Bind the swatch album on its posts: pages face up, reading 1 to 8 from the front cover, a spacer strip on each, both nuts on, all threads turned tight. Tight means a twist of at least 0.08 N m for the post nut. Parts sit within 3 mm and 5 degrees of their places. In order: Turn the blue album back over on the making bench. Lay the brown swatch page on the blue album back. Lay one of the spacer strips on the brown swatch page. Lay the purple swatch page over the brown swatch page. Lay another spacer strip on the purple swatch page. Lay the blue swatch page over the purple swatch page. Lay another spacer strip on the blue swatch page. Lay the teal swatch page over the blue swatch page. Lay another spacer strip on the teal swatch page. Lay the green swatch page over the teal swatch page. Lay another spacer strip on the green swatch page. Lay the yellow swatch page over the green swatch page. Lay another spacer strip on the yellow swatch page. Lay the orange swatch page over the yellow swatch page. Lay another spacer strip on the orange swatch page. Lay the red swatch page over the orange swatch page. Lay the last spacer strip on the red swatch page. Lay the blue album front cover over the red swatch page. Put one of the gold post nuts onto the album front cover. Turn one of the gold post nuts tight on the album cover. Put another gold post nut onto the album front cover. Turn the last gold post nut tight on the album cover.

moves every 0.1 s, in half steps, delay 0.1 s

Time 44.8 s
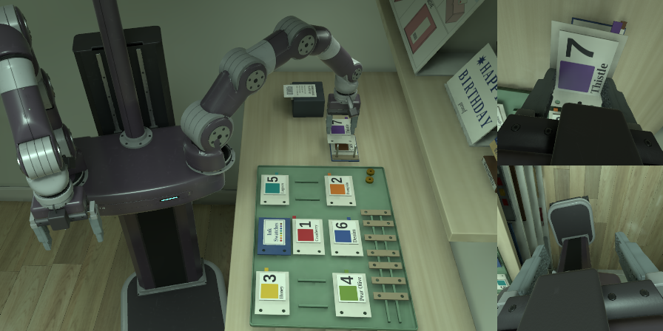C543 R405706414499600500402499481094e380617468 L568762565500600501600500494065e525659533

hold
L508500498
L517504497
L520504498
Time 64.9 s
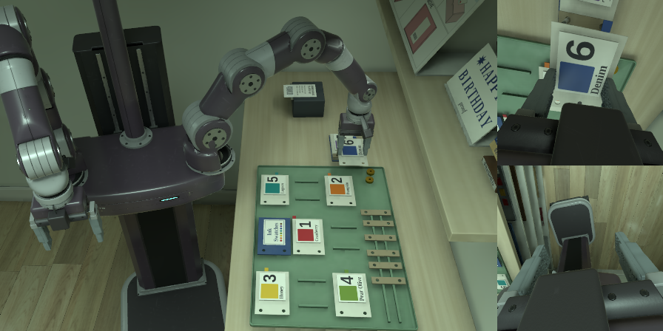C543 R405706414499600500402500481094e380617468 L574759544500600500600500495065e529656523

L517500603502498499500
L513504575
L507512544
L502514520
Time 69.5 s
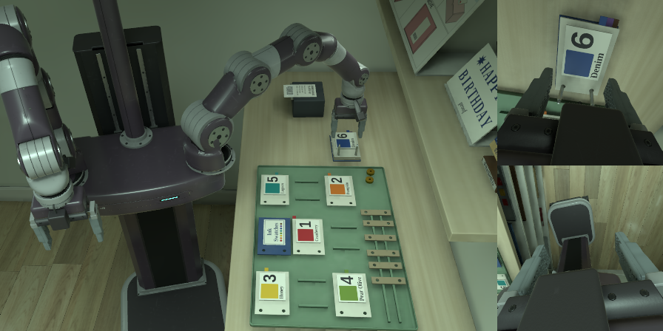C543 R405706414499600500402499481094e380617468 L573763563500600501600500493074e528661530

L506490405498534501500
L509496382500540500500
L507498372500542500500
L506498370498544501500
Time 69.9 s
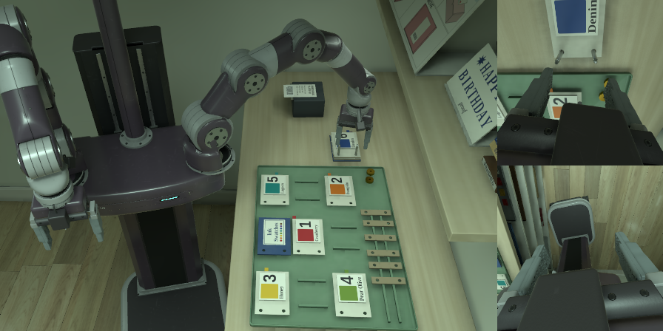C543 R405706414499600500402499481094e380617468 L575761541500600501595500468074e529654517

L506498370498546501500
L507498372497544499500
L508498369497544499500
L507498372498546501500
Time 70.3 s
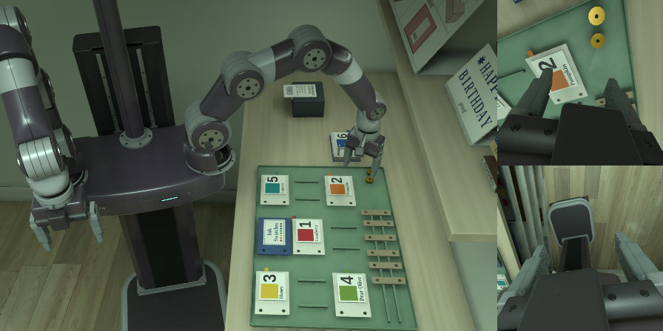C543 R405706414499600500402499481094e380617468 L577761516500600501581500441074e531652505

L507498372498546501500
L508500369497546499500
L508504369497544499500
L508508369497544499500
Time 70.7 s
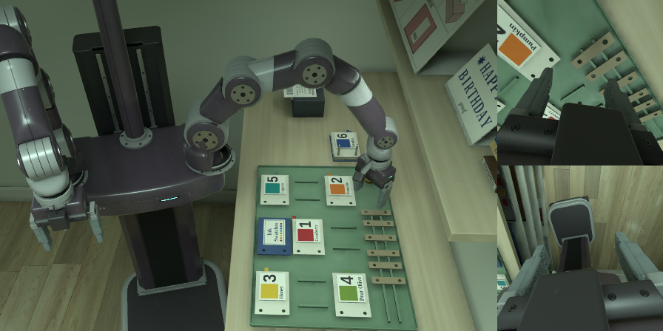C543 R405706414499600500402499481094e380617468 L579761484500600501553501415074e532653485

L509514371497546499500
L509518371497546499500
L511518370497544499500
L509518378499542498500
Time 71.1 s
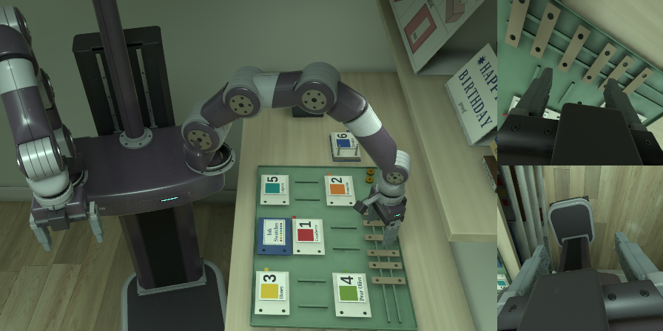C543 R405706414499600500402499481094e380617469 L581764459500600500525500403074e533658473

L507518395499538498500
L506514421497528499500
L504510454497516499500
L501504481
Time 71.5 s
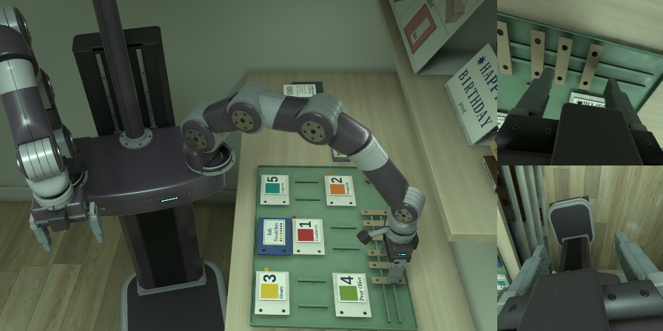C543 R405706413499600500402499481094e380617469 L583768436500600501498501400074e534668460

hold
hold
hold
hold
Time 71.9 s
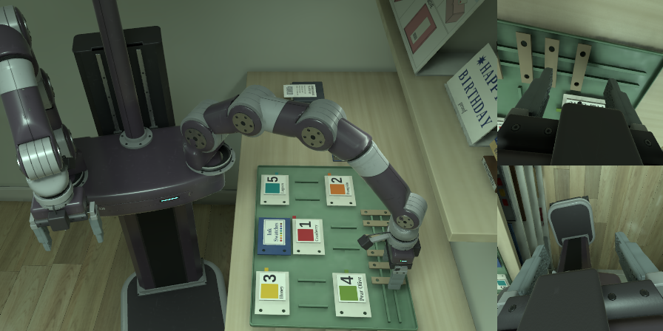C543 R405706414499600500402499481094e380617468 L584769433500600500496500400074e534669458

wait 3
L498498504
hold
hold
L498496501
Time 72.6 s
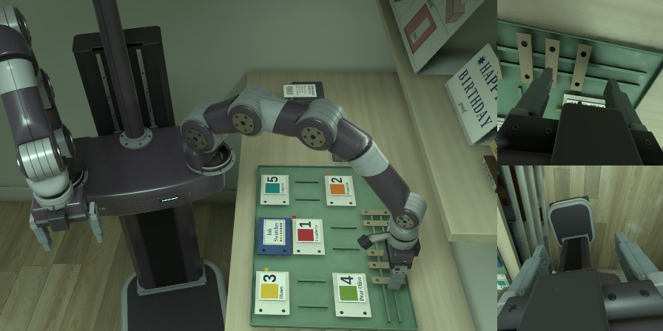C543 R405706414499600500402499481094e380617468 L584769434500600500496500400074e534669459

L498500501500502500460
L498510501500502500460
L498518501500500500469
L498522501
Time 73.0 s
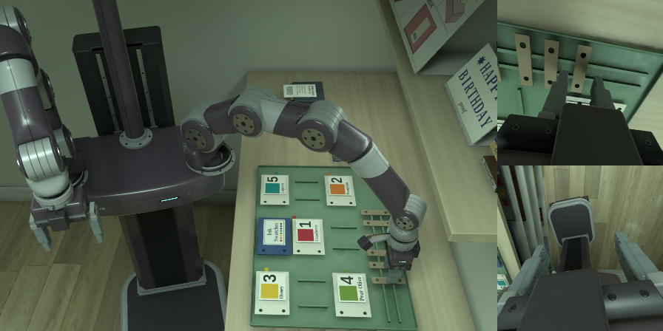C543 R405706414499600500402499481094e380617468 L584771434500600500495500400034e534670458

L497522502
L497522502
L498516501
L498512501
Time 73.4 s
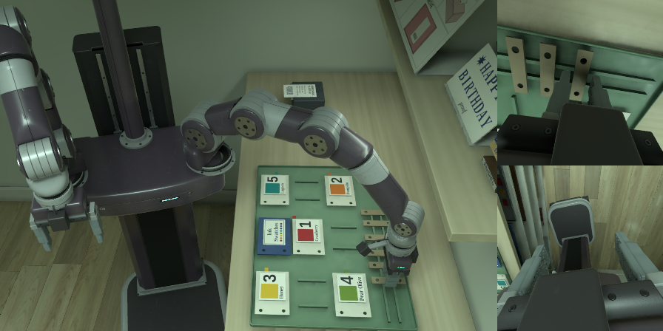C543 R405706414499600500402499481094e380617468 L583776434500600500495500400028e535675458

L498506501
hold
hold
hold
L499496503500500500488
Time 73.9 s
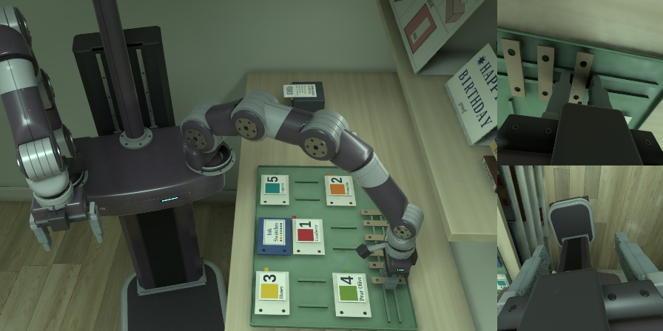C543 R405706414499600500402499481094e380617468 L584777434500600500495500400028e536675458

hold
L498498501
hold
L497492502500500500497
L497482502
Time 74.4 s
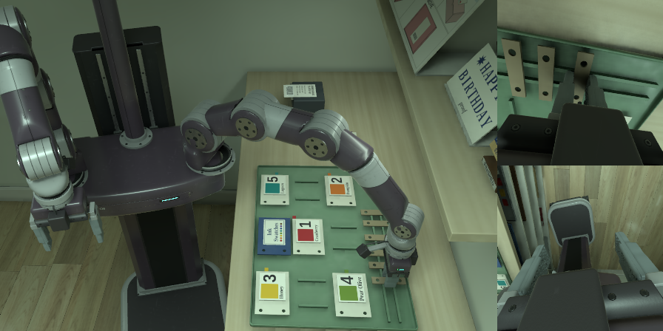C543 R405706414499600500402499481094e380617468 L584777434500600500495500400019e536675458

L498460508
L498434520
L496432546
L495448576
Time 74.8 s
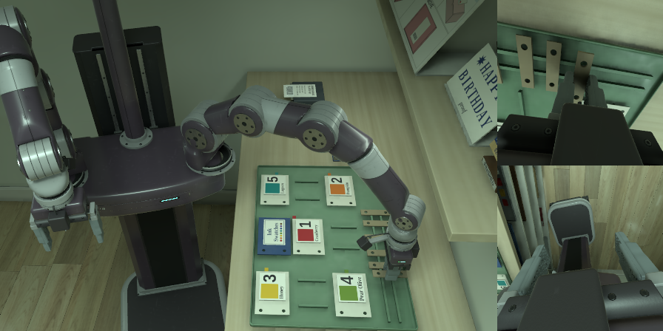C543 R405706414499600500402499481094e380617468 L584767437500600500495500400019e533665462

L495470600
L495486616
L494496623
L492498624500498500500
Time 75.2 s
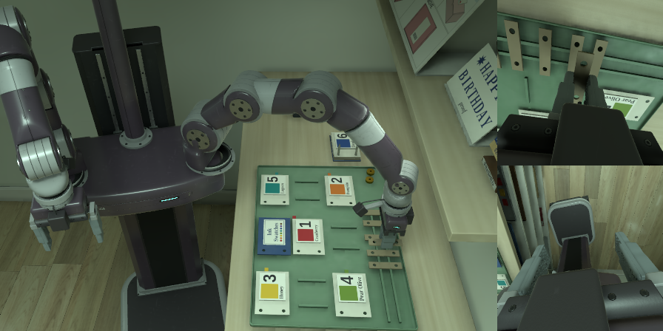C543 R405706414499600500402499481094e380617468 L583762459500600500495500400019e533657475

L492498624
L493498626
L494498623
L494500623
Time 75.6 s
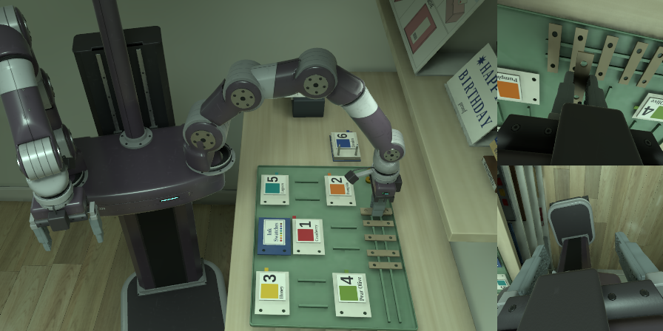C543 R405706414499600500402499481094e380617468 L581762486500600499496499400019e533654491

L495498625
L495498625
L494498623503498501500
L495500625
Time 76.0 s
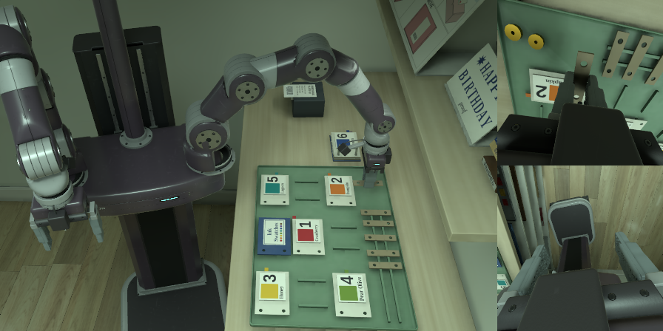C543 R405706414499600500402499481094e380617468 L580762510500600499496499400019e533654502

L494500614
L495498600
L498498573
L498500540
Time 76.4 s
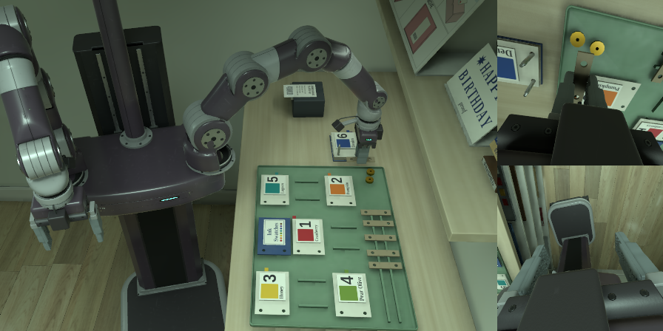C543 R405706414499600500402499481094e380617468 L579762535500600500497500400019e532657516

L498500517
hold
hold
hold
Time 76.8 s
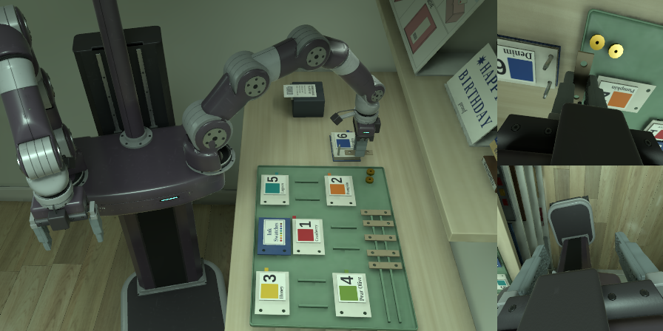C543 R405706414499600500402499481094e380617468 L579762540500600500497500400019e531658519

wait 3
L498498497
hold
L497498499
hold
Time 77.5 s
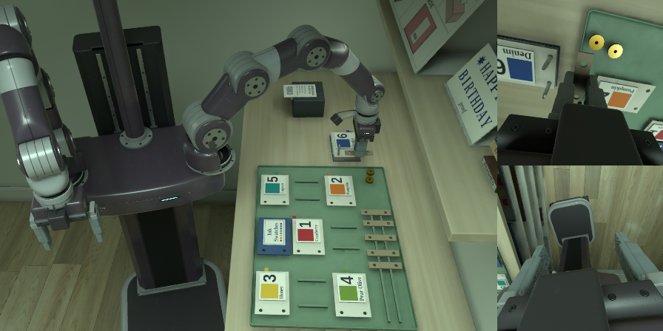C543 R405706414499600500402499481094e380617468 L579762540500600501497501400019e531658518

L497498502
L492500514
L486500529
L483502542
L479502549
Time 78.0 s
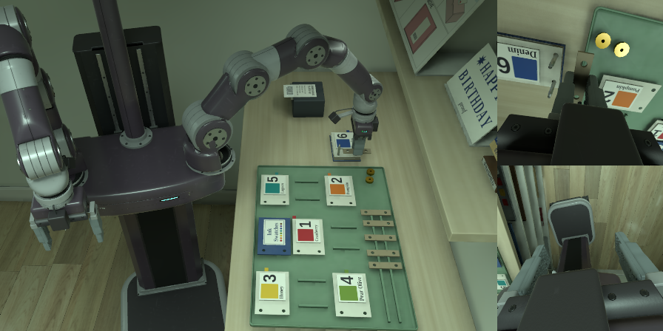C543 R405706414499600500402499481094e380617468 L577763544500600501497501400019e530659522

L480502541
L486502531
L492502518
L497502506
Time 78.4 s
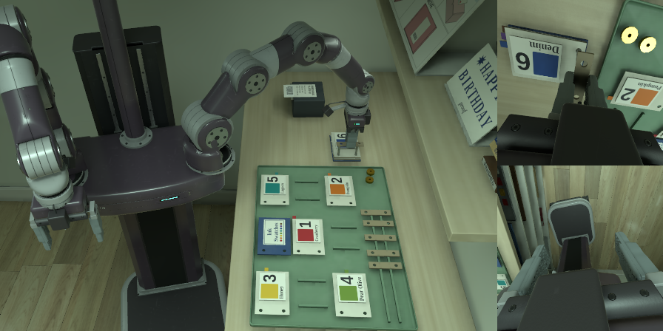C543 R405706414499600500402499481094e380617468 L574764552500600500497500400019e529660526

L498504501
L497508499
L497512499
L497518499
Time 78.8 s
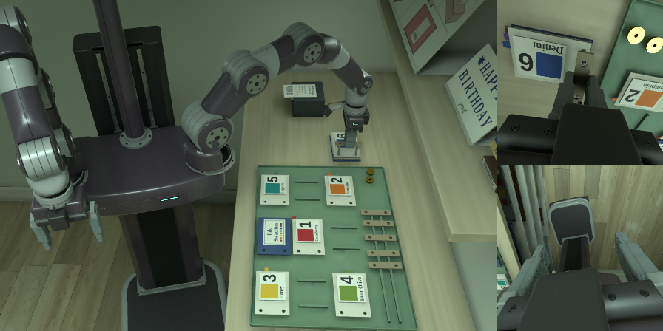C543 R405706414499600500402499481094e380617468 L573766554500600501497501400019e529661527

L499524498
L499530498
L499534498
L499532498
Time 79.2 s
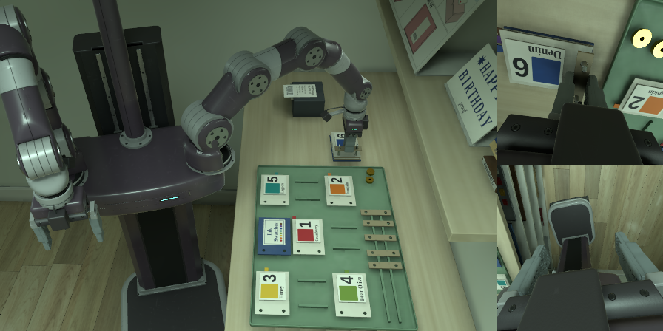C543 R405706414499600500402499481094e380617468 L573772553499600500497500400019e531666528

L497522499
L497510499
L497504499499500498500
hold
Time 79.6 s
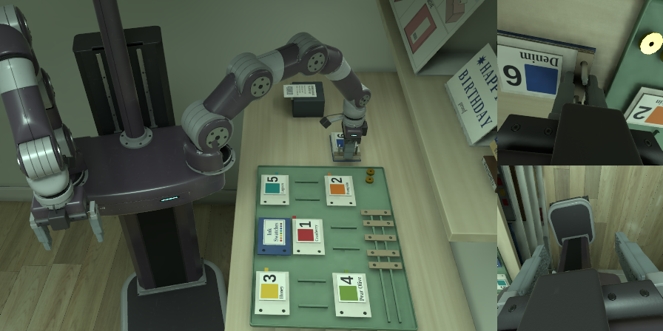C543 R405706414499600500402499481094e380617468 L573776554500600501497501400019e532669528

hold
L499500498500500500509
hold
hold
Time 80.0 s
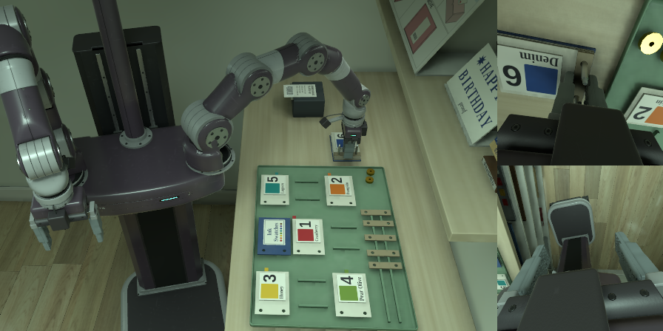C543 R405706414499600500402499481094e380617468 L573776554500600500497500400028e532669528

hold
L497496499
L497486499
L497472499
